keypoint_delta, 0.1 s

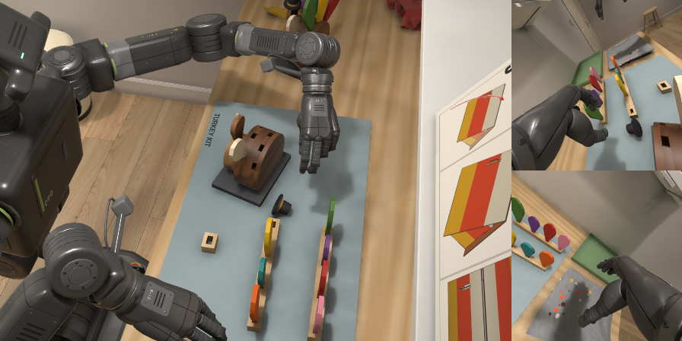R -110 781 325, 0 100 0, 98 0 -19, 96, tips 15 -12 123, 21 106 124, 4 106 125, -13 107 122, -28 104 102. L 103 893 742, -9 98 -20, -9 19 98, 44, tips 14 -17 124, 23 -76 126, 6 -76 125, -10 -40 66, -21 -39 59. Base. Camera 1073, 0 78 62, 100 0 0

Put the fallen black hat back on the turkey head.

R500500500 L507552498483496497466496505t500500500i500500500m499500500r500500500l500500500 B500500500
